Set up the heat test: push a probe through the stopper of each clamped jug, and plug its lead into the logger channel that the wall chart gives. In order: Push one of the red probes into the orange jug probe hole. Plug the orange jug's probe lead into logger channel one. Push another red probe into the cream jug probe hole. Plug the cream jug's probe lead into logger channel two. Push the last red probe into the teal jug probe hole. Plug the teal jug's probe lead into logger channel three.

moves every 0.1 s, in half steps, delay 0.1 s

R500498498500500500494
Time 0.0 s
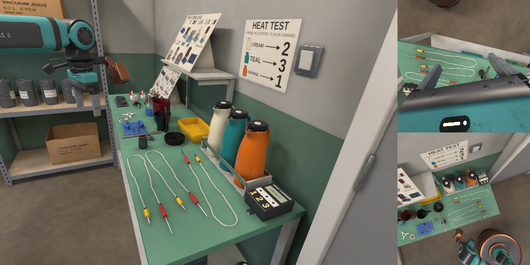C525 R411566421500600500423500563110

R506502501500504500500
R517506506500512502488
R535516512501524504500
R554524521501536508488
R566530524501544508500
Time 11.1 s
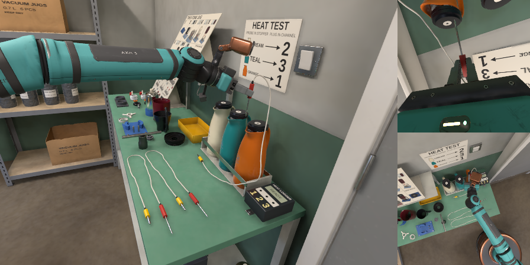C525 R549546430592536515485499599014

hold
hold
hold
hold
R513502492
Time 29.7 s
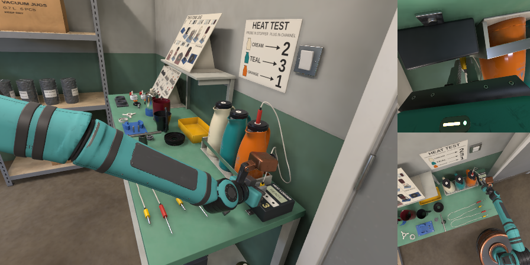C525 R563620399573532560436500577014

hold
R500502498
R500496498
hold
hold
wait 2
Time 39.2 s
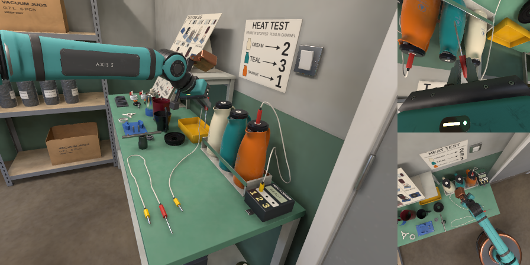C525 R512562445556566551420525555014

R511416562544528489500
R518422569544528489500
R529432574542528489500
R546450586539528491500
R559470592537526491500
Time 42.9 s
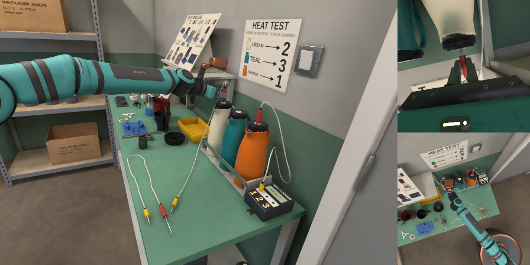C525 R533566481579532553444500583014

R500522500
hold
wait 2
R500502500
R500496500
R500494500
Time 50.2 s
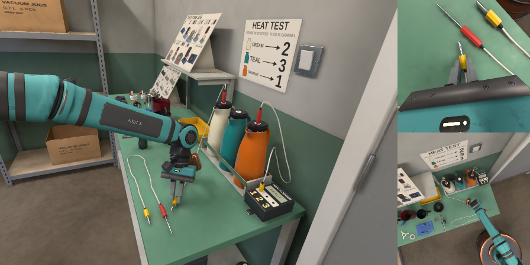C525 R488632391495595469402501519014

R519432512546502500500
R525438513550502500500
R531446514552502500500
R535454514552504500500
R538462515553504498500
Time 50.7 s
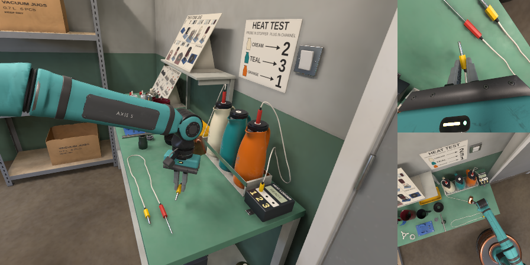C525 R492621393495600496402496520014

R540466515553504496500
R543466513553506492500
R545466514552506490500
R549466514552508490500
R551468514550510488500
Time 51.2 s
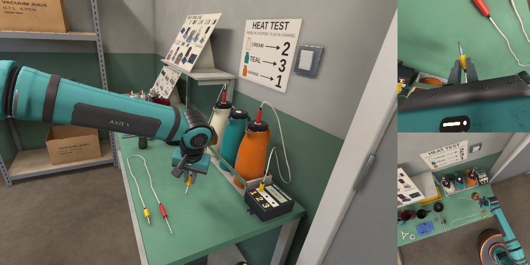C525 R500615396498595532402491520014

R553468513550512486500
R555466511548514484500
R555466509547516482500
R557466509547518480500
R561466510545522477500
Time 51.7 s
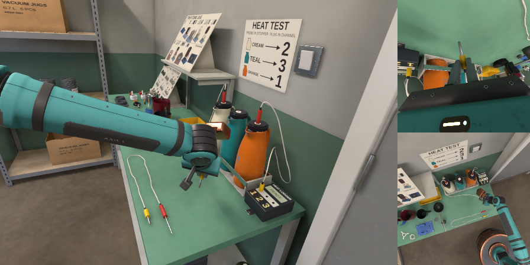C525 R511609399510579561403493525014

R564468508543524477500
R566470508539526477500
R566470504535528478500
R566472504531532478500
R566474502529534479500
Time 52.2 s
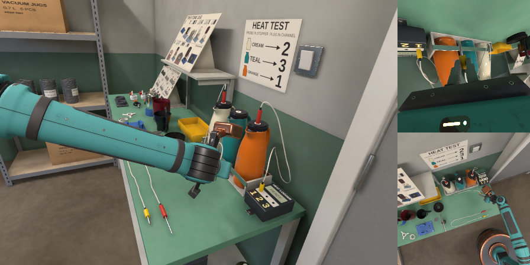C525 R524603400531556577408499539014

R568478500525536481500
R571484499520536482500
R579494494516538486500
R590506489513540490500
R603522480511538493500
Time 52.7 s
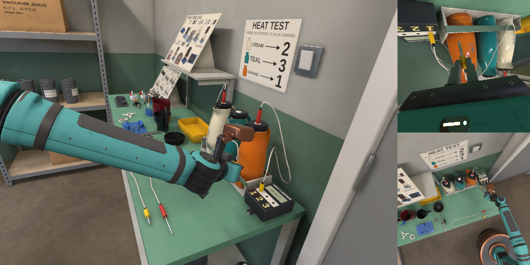C525 R539599400556538574420502559014

R610536475506534497500
R598540476504528500500
R575532479502520500500
R544520487500512500500
hold
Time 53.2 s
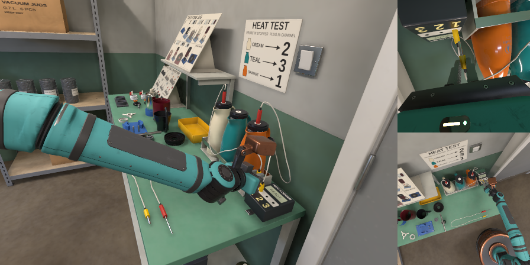C525 R558606396571533562434500575014

R506500499
hold
hold
hold
R507504495
R517510490
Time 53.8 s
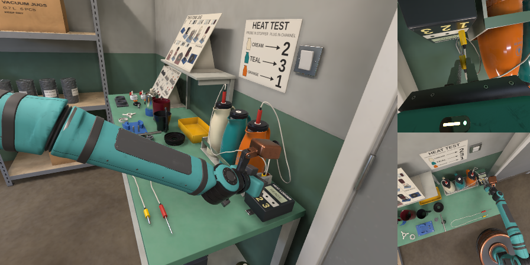C525 R561607395573533560436500577014

R528518487
R530522486
R524520489
R513518492
R507518495
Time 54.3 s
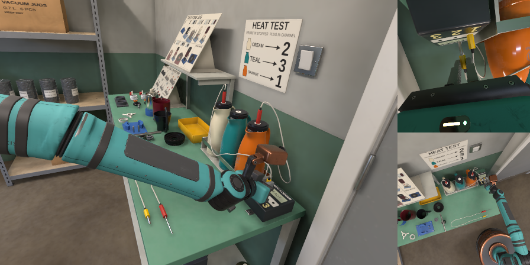C525 R566611393573533560436500577014

R500516498
R500510498
R498506500
hold
hold
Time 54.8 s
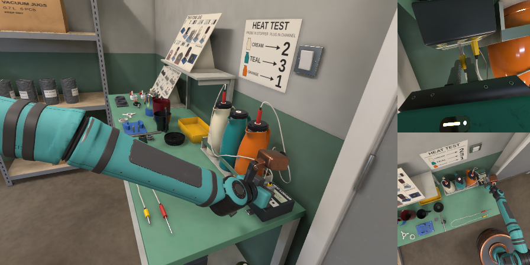C525 R567614392572533560436500577014

hold
R498508500
R498520500
R498528500
R498532500
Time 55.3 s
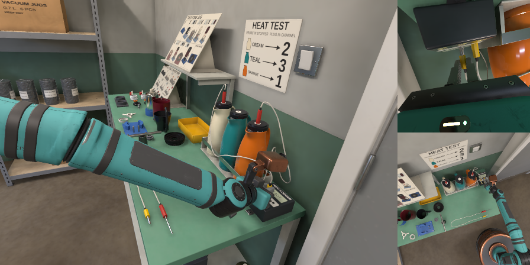C525 R567616392573533560436500577014

R498532500
R500530500
R500530500
hold
hold
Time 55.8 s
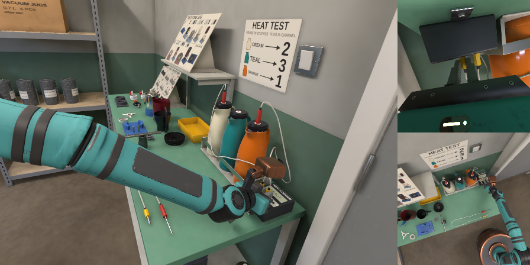C525 R567620392573532561436500577014

hold
R500502500
R500496500
hold
R500494500
hold
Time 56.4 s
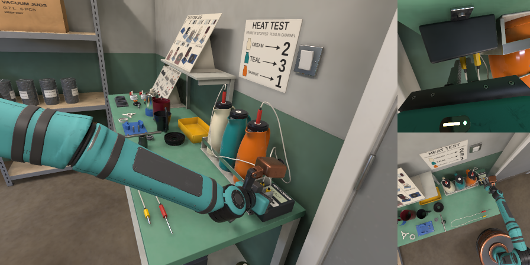C525 R567620392572533560436500577014

hold
hold
R498494500500500500510
R498494500500500500507
hold
hold
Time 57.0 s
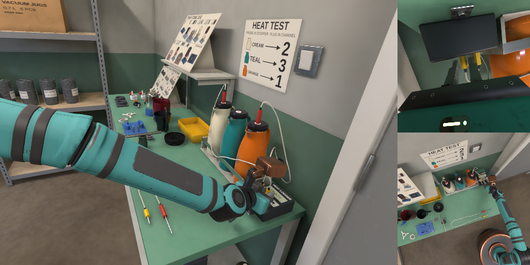C525 R567620392572534560436500577021

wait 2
R483492488
R467484474498498500500
R443464457490494501500
R426446449479488504500
R415440457469482506500
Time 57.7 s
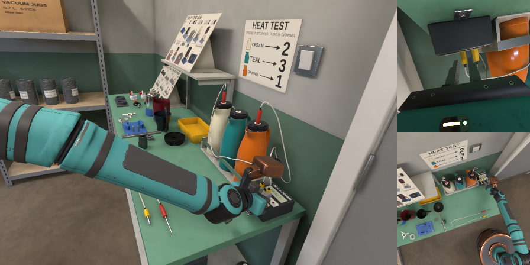C525 R560616387571536561434503575021

R411444469463478508503
R413454483459476509500
R414462491459474509500
R416468498457474509500
R417472500457474509500
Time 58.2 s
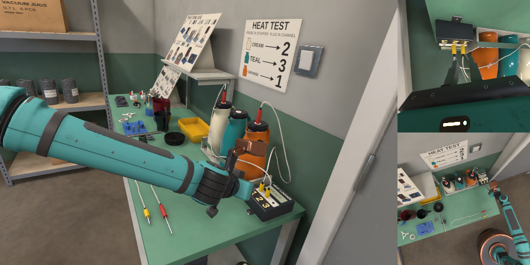C525 R543607384558556559422516561024

R417474500457474509500
R417476500457474509503
R418480498457474509500
R416482498456474511500
R416486498456474511500
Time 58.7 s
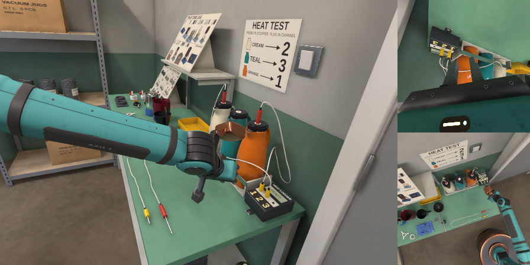C525 R529604384546573550413526542027

R418488496457474509500
R418492496459474509500
R418494498459474509500
R418496498458474511500
R418500498457474509503
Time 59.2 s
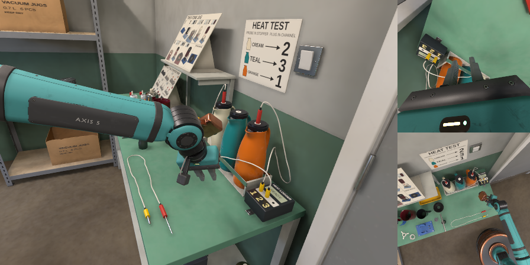C525 R511602384532589532405528515027

R418504496456474511500
R418506496457474509500
R418508496459474509500
R418512496459474509500
R418516496458474511500
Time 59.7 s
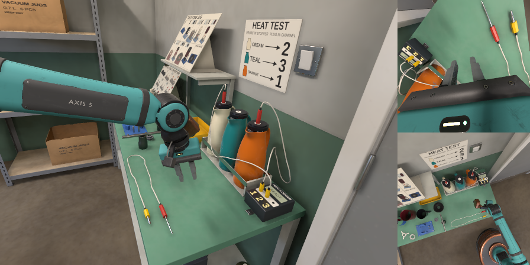C525 R495604384522597509403523490030

R420520496458474511500
R426528495458474511500
R433538492457474509500
R445556487459474509500
R460570485461476509500
